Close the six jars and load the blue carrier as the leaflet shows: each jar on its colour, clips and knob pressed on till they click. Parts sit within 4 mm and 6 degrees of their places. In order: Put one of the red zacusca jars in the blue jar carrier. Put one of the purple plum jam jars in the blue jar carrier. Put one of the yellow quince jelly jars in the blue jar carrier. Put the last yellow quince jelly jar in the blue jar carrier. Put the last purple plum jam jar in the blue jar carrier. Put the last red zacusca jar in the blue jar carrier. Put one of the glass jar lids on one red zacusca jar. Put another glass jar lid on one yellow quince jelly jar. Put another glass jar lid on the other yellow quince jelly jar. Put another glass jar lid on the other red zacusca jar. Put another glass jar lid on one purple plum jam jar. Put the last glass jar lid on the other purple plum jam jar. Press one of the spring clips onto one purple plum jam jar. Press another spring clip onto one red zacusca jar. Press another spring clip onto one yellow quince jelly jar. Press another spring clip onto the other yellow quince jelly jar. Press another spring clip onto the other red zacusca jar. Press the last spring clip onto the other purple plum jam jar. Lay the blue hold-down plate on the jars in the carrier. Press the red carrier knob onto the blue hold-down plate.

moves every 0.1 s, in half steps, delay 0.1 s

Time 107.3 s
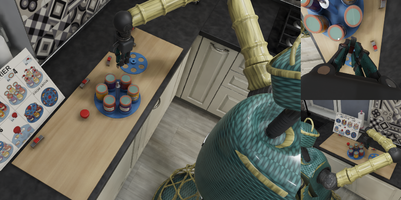C557 R496741461500600500440500580015e603655503

R464500456499464502500
R467502461499464502500
R471506466500466500500
R475514470500474500500e466512491
R480516477502484501500e474514494
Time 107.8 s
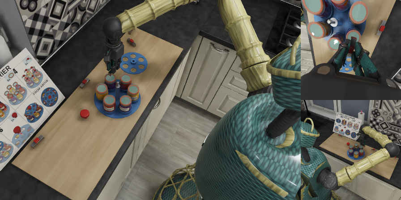C557 R486740449500600500417500555015e591655498

R490510487500492503500
hold
hold
R500500500
R498502499
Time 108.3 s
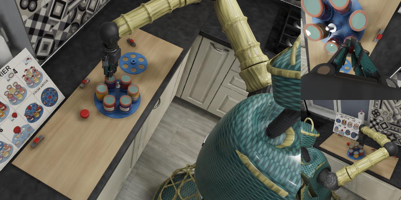C557 R483743445499600500411499546015e587657497

R498514499
R500528500
R500530500
R500526500
R501520498501500498500
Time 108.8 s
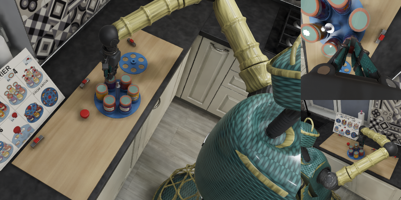C557 R483748445500600500411500546015e586659498

R501520498
R500520500e495516503
R500526500e496520505
R500528500498500499500e499514504
hold
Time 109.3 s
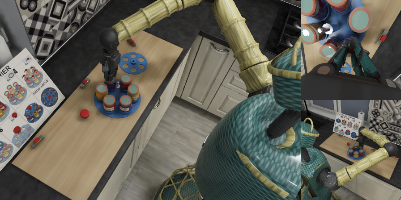C557 R483750445500600501411499546015e585660498

R500518500
R500508500
R500498500
R500492500
R500490500
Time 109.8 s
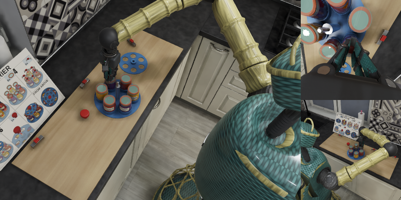C557 R483750445500600500411500546015e586660498

hold
hold
hold
R500502500
R501506498
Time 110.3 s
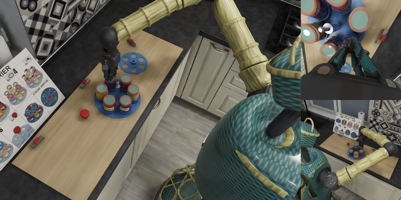C557 R483749445500600500411500546015e586659497

hold
R500500500500500500515
hold
hold
hold
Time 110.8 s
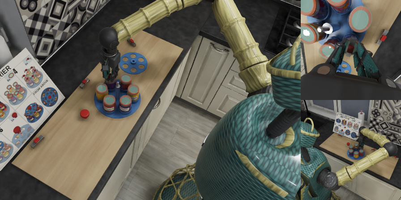C557 R483750445500600500411500546029e586660497

R500496500
R499474502500498500500e506498502
R500454510500494500512
R496456537500488500500
R492472568500482500500
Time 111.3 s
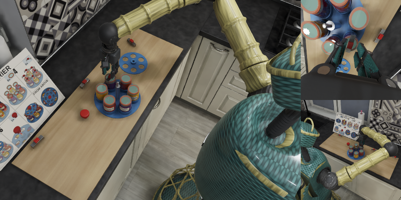C557 R483745447500600500410500544031e587658498

R490502589500480500500e522522518
R488524598500482500500e518532519
R488540598500484500500e515538520
R489546591502484501500e507538516
R489556584502484501500e503544515
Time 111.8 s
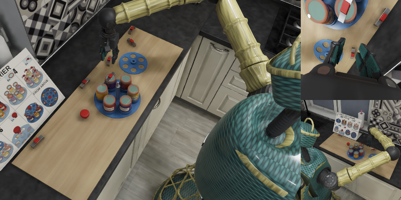C557 R480746469500600499404500529042e592664502

R490560579502482501500
R492560561502484501500
R494550536502488501500
R497528513
R499508502503498500500
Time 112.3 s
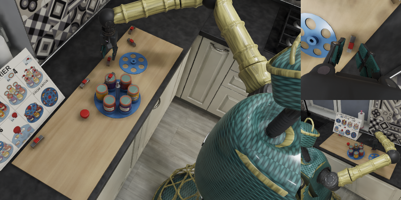C557 R477761488500600499401500515042e592674505

hold
hold
R500516497
R498528496499498502500e497518503
R498530496e495522503
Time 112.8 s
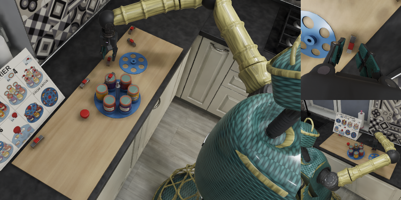C557 R477764488500600500401500514042e592674505

R501520498500500500500
R501510498
hold
hold
R500500500500500500460
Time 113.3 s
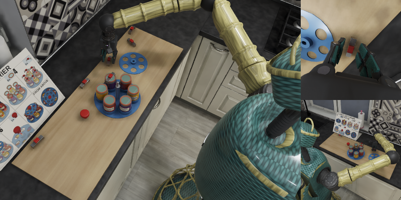C557 R477768488500600500401500513042e591677505

R500500500500500500460
R501500498500500500460
R500498497
R500494497
R501474496500502500500
